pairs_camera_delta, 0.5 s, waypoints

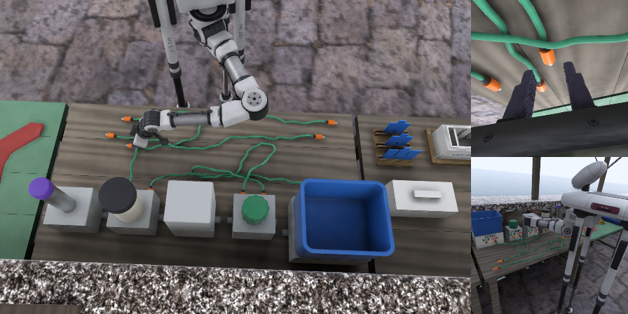R -403 -63 1401, -51 28 81, -14 91 -40, 34. Base. Camera 2139, 2 -40 -92

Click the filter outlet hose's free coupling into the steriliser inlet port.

position x=-29 y=+12 z=+38 rotation rx=+0.5 ry=-2.5 rz=+1.1 | base forward=+1 left=+0 turn_left=+0.0
